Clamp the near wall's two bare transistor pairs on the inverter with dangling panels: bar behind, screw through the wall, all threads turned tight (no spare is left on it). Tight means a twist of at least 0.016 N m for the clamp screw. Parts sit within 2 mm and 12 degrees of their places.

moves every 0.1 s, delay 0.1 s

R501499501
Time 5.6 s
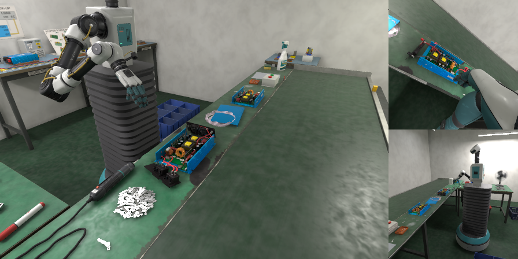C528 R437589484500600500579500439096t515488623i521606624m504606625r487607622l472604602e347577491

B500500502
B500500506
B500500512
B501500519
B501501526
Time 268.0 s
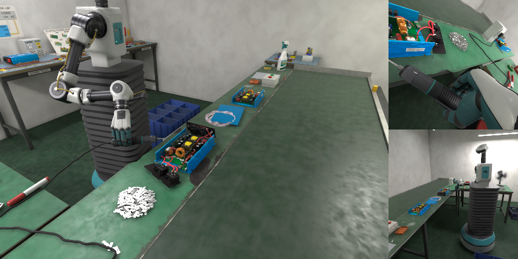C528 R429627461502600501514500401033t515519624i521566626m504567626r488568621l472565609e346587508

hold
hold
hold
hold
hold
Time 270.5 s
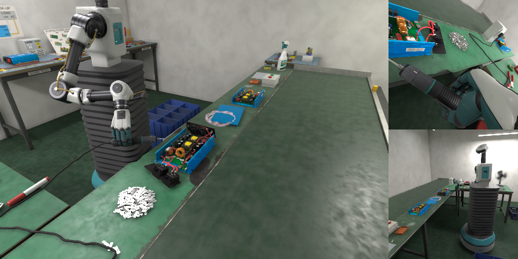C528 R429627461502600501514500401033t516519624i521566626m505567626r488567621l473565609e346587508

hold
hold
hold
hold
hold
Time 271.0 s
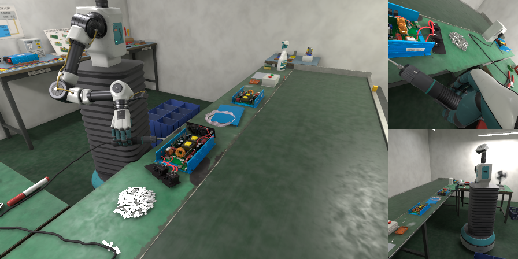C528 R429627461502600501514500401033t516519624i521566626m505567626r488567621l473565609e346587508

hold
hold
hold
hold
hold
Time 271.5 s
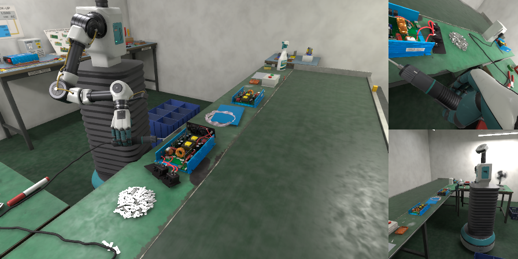C528 R429627461502600501514500401033t516519624i521566626m505567626r488567621l473565609e346587508

Rt501531491m499492497l501499500
hold
hold
hold
hold
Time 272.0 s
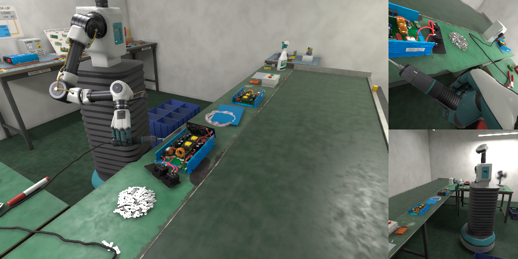C528 R429627461502600501514500401033t515519624i521566626m504567626r488567621l473565609e346587508

hold
hold
hold
hold
hold
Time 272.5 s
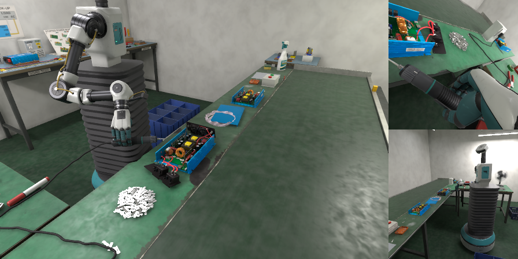C528 R429627461502600501514500401033t515519624i521566626m504567626r488567621l473565609e346587508

hold
hold
hold
hold
hold
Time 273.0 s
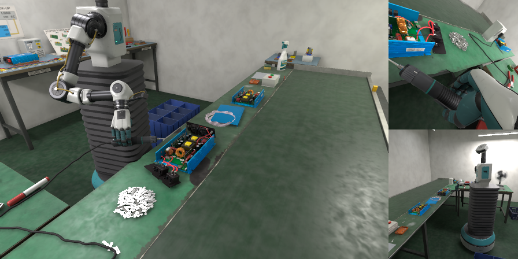C528 R429627461502600501514500401033t515519624i521566626m504567626r488567621l473565609e346587508

hold
hold
hold
hold
hold
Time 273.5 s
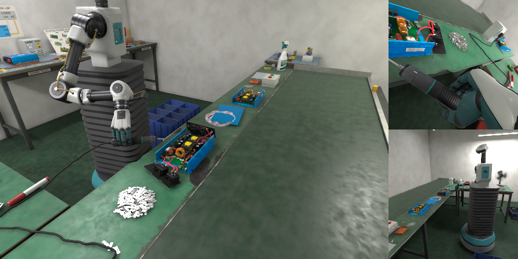C528 R429627461502600501514500401033t515519624i521566626m504567626r488567621l473565609e346587508

hold
Rm501492497l499499500
hold
hold
hold
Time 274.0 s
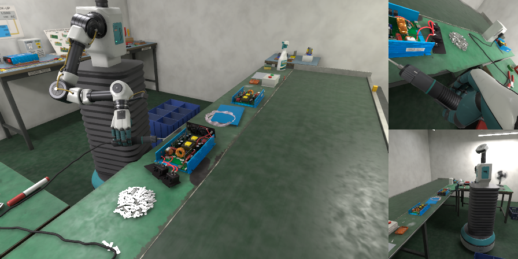C528 R429627461502600501514500401033t515519624i521566626m505567626r488567621l472565609e346587508

hold
hold
hold
hold
hold
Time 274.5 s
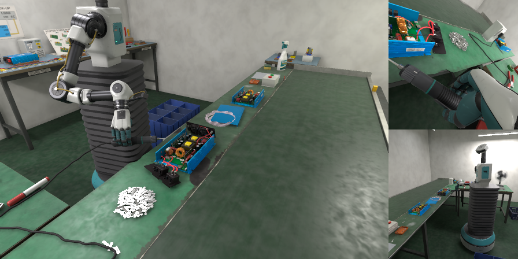C528 R429627461502600501514500401033t515519624i521566626m505567626r488567621l472565609e346587508

hold
hold
hold
hold
R502496498500493501500
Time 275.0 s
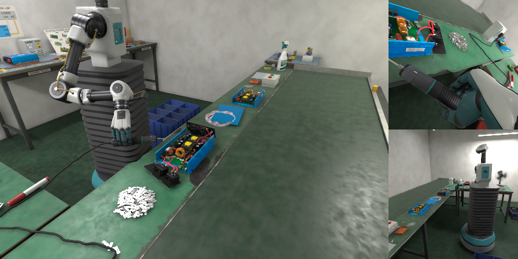C528 R429627461502600501514500401033t515519624i521566626m505567626r488567621l472565609e346587508

R505495494499486501500l500498500
R506494491499482501500
R505495491500481501500
R505494491500481501500
R506494491499482501500
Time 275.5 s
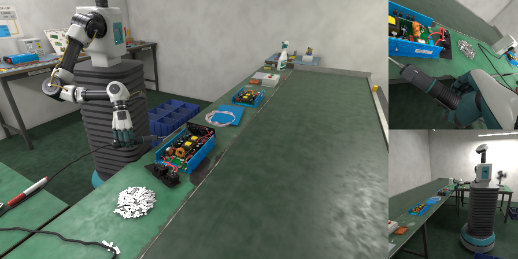C528 R431626458500600500536500407033t516519624i521566626m505566626r488567621l473564609e343580500

R507495493499483500500
R508496495500484500500
R509496497500485500500
R509495497500485499500
R509495497500485499500t499531491l501498500
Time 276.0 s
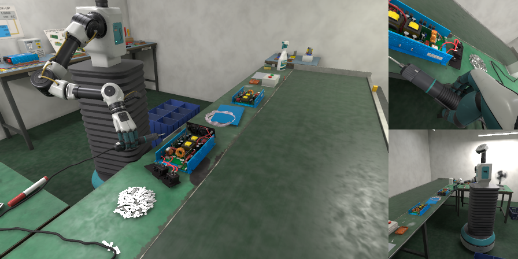C528 R434625454499600500561500421033t516519624i521566626m505566626r488567621l473564609e340570492

R509495497500485500500
R509495497500486500500
R509495498500486500500
R512496505500487500500
R516496513500488500500
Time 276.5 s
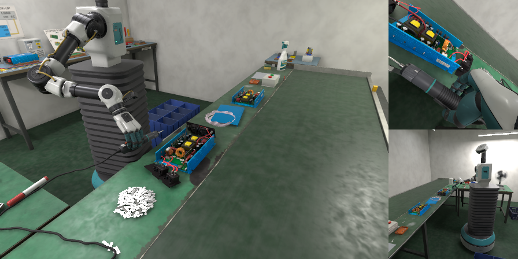C528 R439624452499600500579500439033t516519624i521566626m505566626r488567621l473563610e342566488

R518497519500490499500
R518496520500491499500
R516497522500494500500
R516496524
R515497526
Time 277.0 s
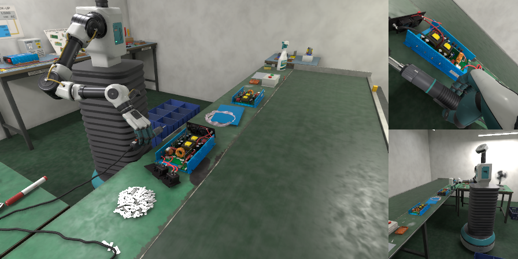C528 R447624460500600500588500453033t516519624i521566626m505566626r488567621l473563610e348575494

R515497527
R515497527
R514496525
R509497516
hold
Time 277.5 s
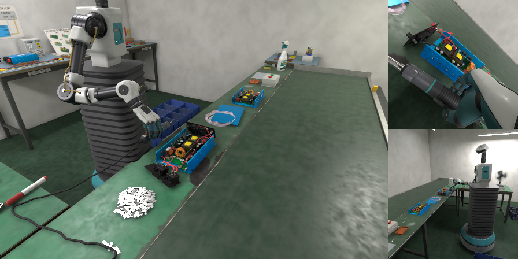C528 R454624473500600500589500454033t516519624i521566626m505566626r488567621l473563610e357589507

R500497502
hold
hold
hold
hold
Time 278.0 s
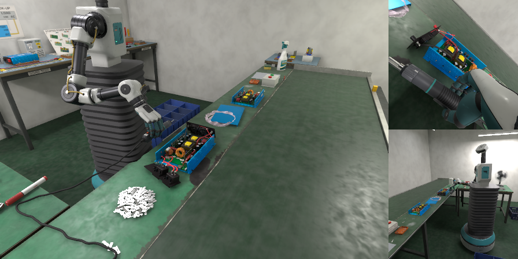C528 R455624474500600500589500454033t516519624i521566626m505566626r488567621l473563610e358590509

Rt498531491
hold
hold
hold
hold
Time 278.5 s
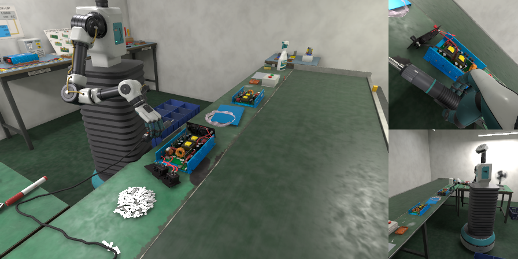C528 R455624474500600500589500454033t515519624i521566626m505566626r488567621l473564610e358590509

hold
hold
hold
hold
hold
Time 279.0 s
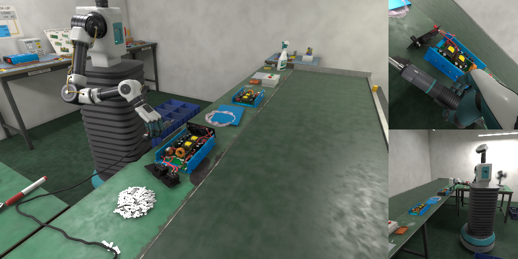C528 R455624474500600500589500454033t515519624i521566626m505566626r488567621l473564610e358590509

hold
hold
hold
hold
hold
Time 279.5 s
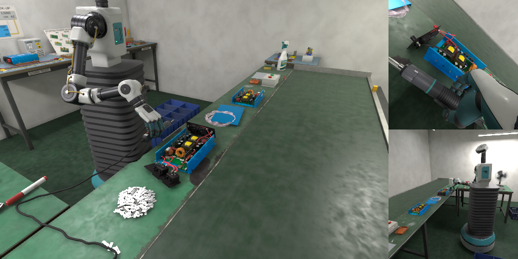C528 R455624474500600500589500454033t515519624i521566626m505566626r488567621l473564610e358590509

hold
hold
hold
hold
hold
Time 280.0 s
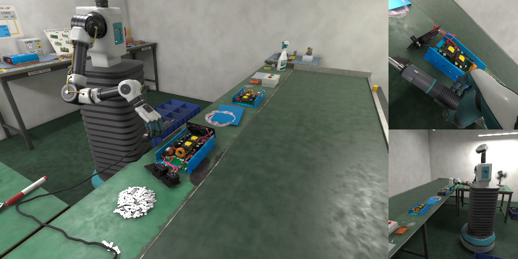C528 R455624474500600500589500454033t515519624i521566626m505566626r488567621l473564610e358590509

hold
hold
hold
hold
hold
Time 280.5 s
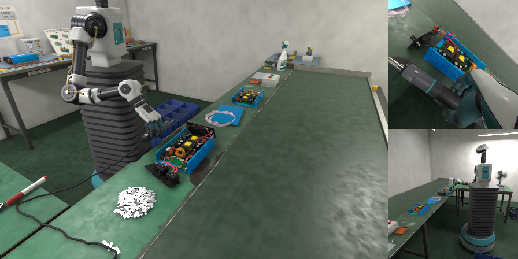C528 R455624474500600500589500454033t515519624i521566626m505566626r488567621l473564610e358590509

hold
hold
hold
hold
hold
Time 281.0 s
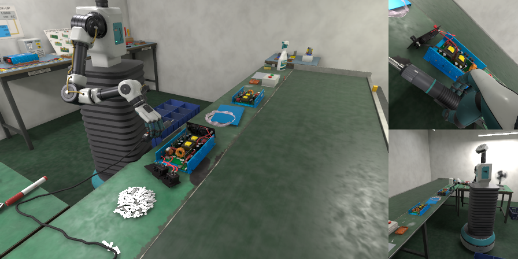C528 R455624474500600500589500454033t515519624i521566626m505566626r488567621l473564610e358590509

hold
hold
hold
hold
hold
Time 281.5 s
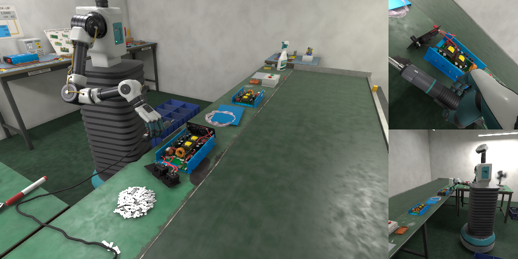C528 R455624474500600500589500454033t515519624i521566626m505566626r488567621l473564610e358590509

hold
hold
R507497512
R514497523
R519497530
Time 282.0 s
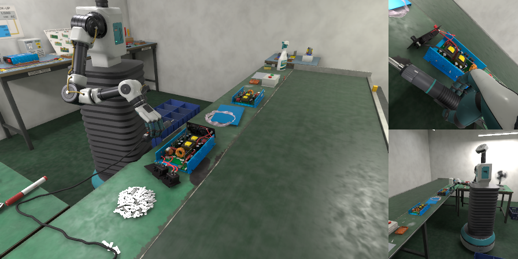C528 R456624475499600500589500454033t515519624i521566626m505567626r488567621l473564610e359591511

R519496530
R518497530
R517497530
R518497529
R518496529
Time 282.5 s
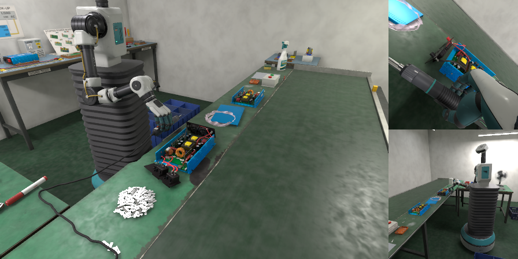C528 R465624490500600500589500454033t515519624i521566626m505567626r488567621l473564610e373600530

R518496530
R516496528
R510497519m500493498r500497500l500498499
R504497508
hold
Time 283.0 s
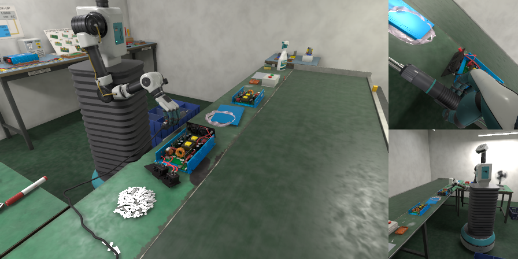C528 R473624503499600500589500454033t515519624i521566626m505567626r488567622l473564609e384601547

Rr500496499
hold
hold
hold
R499497502
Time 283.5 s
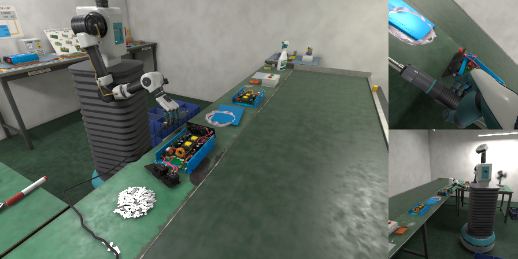C528 R473624503500600500589500454033t515519624i521566626m504567626r487567622l473564609e384601547

hold
hold
hold
hold
hold
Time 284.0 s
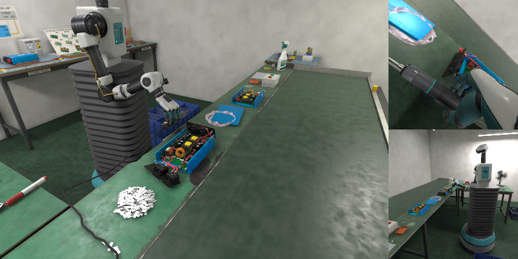C528 R473624503500600500589500454033t515519624i521566626m504567626r487567622l473564609e384601547

hold
hold
hold
hold
hold
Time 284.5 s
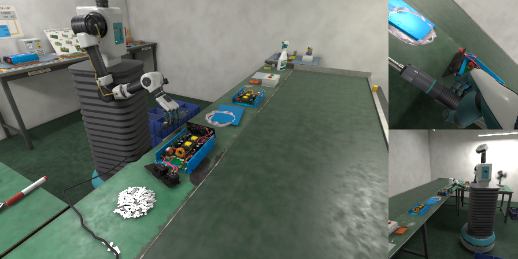C528 R473624503500600500589500454033t515519624i521566626m504567626r487567622l473564609e384601547

hold
hold
hold
hold
hold
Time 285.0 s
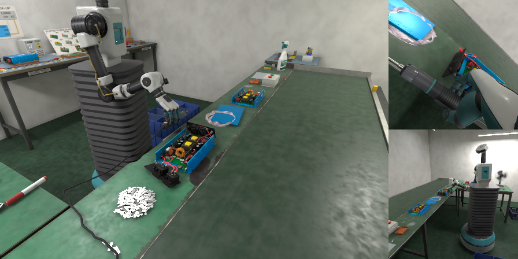C528 R473624503500600500589500454033t515519624i521566626m504567626r487567622l473564609e384601547

hold
hold
hold
hold
Rr501495499
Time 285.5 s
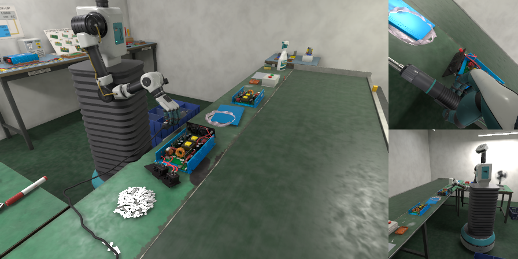C528 R473624503500600500589500454033t515519624i521566626m504567626r487567622l473564609e384601547

hold
hold
hold
hold
hold
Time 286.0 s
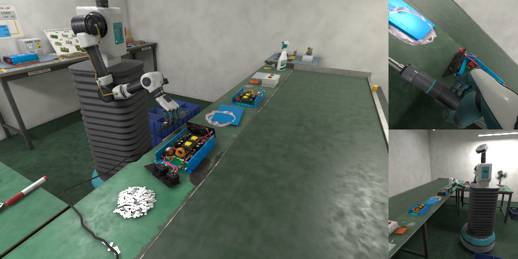C528 R473624503500600500589500454033t515519624i521566626m504567626r488567622l473564609e384601547

hold
hold
hold
hold
hold
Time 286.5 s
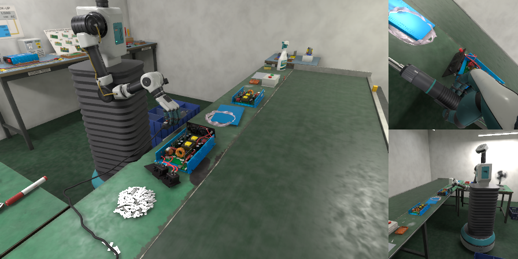C528 R473624503500600500589500454033t515519624i521566626m504567626r488567622l473564609e384601547

hold
hold
hold
hold
hold
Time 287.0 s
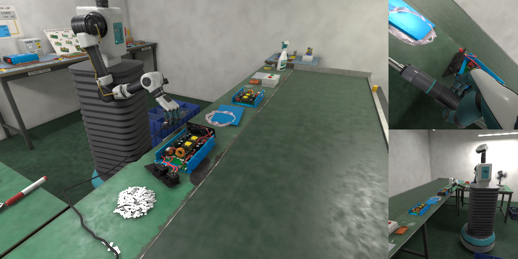C528 R473624503500600500589500454033t515519624i521566626m504567626r488567622l473564609e384601547

hold
hold
hold
hold
hold
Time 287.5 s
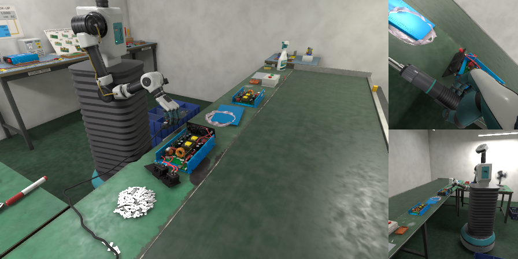C528 R473624503500600500589500454033t515519624i521566626m504567626r488567622l473564609e384601547

hold
hold
hold
hold
hold
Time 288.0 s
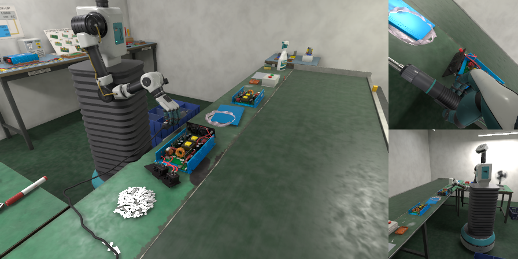C528 R473624503500600500589500454033t515519624i521566626m504567626r488567622l473564609e384601547

hold
hold
hold
hold
hold
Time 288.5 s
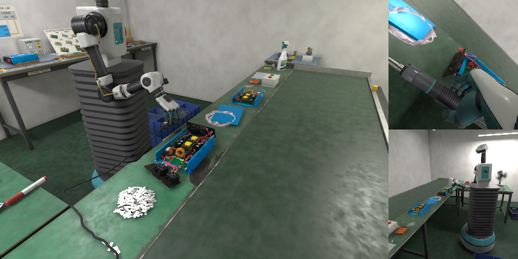C528 R473624503500600500589500454033t515519624i521566626m504567626r488567622l473564609e384601547

hold
hold
hold
hold
hold
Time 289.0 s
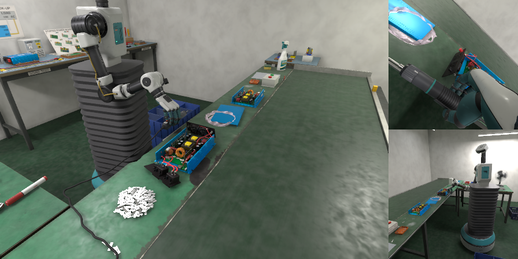C528 R473624503500600500589500454033t515519624i521566626m504567626r488567622l473564609e384601547

Ri500485495r500494498
hold
hold
hold
hold
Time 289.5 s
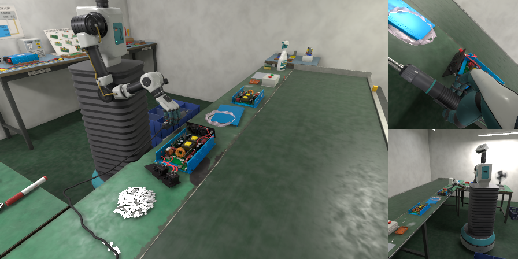C528 R473624503500600500589500454033t515519624i521566626m505567626r487566622l473564609e384601547

hold
hold
hold
hold
hold
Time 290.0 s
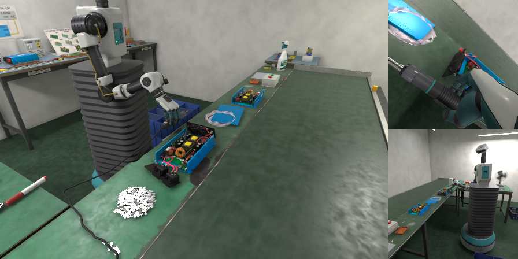C528 R473624503500600500589500454033t515519624i521566626m505567626r487566622l473564609e384601547

hold
hold
hold
hold
hold
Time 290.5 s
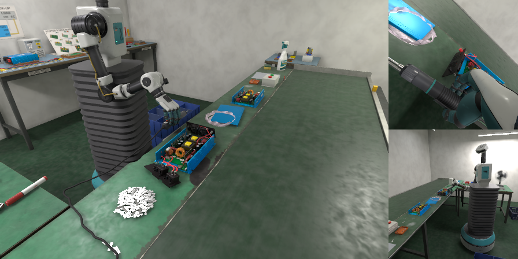C528 R473624503500600500589500454033t515519624i521566626m505567626r487566622l473564609e384601547

hold
hold
hold
hold
hold
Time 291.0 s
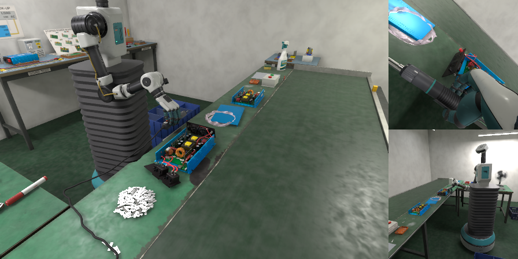C528 R473624503500600500589500454033t515519624i521566626m505567626r487566622l473564609e384601547

hold
hold
hold
hold
hold
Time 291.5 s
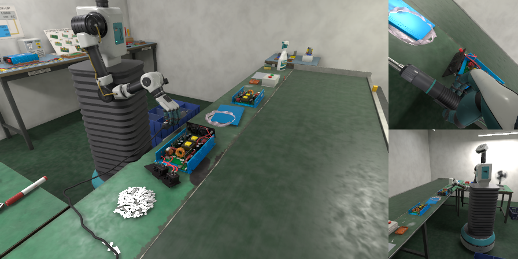C528 R473624503500600500589500454033t515519624i521566626m505567626r487566622l473564609e384601547

hold
hold
hold
hold
hold
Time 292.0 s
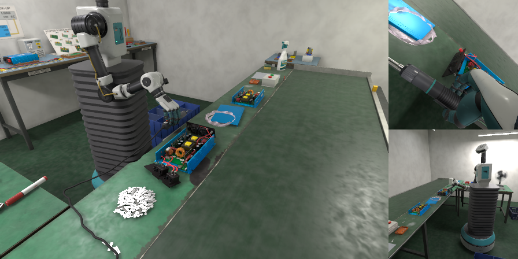C528 R473624503500600500589500454033t515519624i521566626m505567626r487566622l473564609e384601547

hold
hold
hold
hold
hold
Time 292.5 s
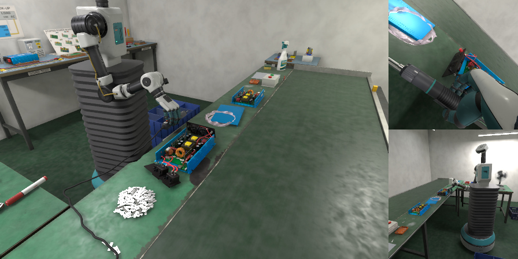C528 R473624503500600500589500454033t515519624i521566626m505567626r487566622l473564609e384601547

hold
hold
hold
hold
hold
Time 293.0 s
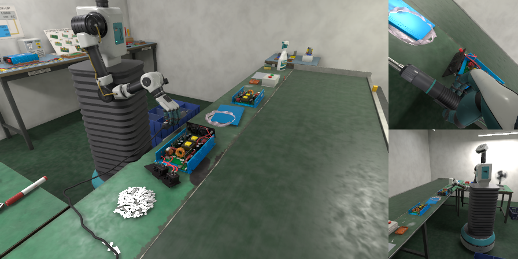C528 R473624503500600500589500454033t515519624i521566626m505567626r487566622l473564609e384601547

hold
hold
hold
hold
hold
